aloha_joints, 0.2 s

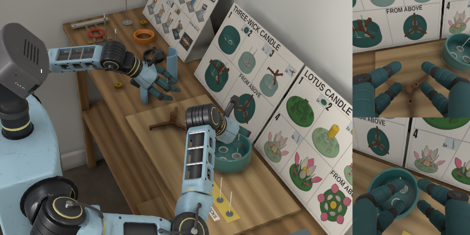R joints 63 14 -57 88 -145 75 -55, 625 23 157, 64 29 -71, 41 -91 0, 17, tips 19 -17 131, 19 17 131, -19 17 131, -19 -17 131. L joints 19 70 -15 125 -127 60 -60, 544 292 160, 75 -17 -64, -21 -98 0, 28, tips 19 22 131, 19 -22 131, -19 -22 131, -19 22 131. Torso joints 652. Base. Camera -13 -987 1188, 32 71 -63, 91 -41 0
[0.329, 1.222, -0.264, 2.175, -2.208, 1.040, -1.046, 0.25, 0.019, 0.022, 0.131, 0.019, -0.022, 0.131, -0.019, -0.022, 0.131, -0.019, 0.022, 0.131, 1.098, 0.241, -0.990, 1.541, -2.533, 1.316, -0.964, 0.15, 0.019, -0.017, 0.131, 0.019, 0.017, 0.131, -0.019, 0.017, 0.131, -0.019, -0.017, 0.131, 0.652, 0.000, 0.000, 0.000]

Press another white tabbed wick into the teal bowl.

[0.333, 1.222, -0.265, 2.174, -2.206, 1.045, -1.047, 0.25, 0.019, 0.022, 0.131, 0.019, -0.022, 0.131, -0.019, -0.022, 0.131, -0.019, 0.022, 0.131, 0.984, 0.440, -0.951, 1.859, -2.538, 1.421, -0.873, 0.15, 0.019, -0.017, 0.131, 0.019, 0.017, 0.131, -0.019, 0.017, 0.131, -0.019, -0.018, 0.131, 0.652, 0.000, 0.000, 0.000]
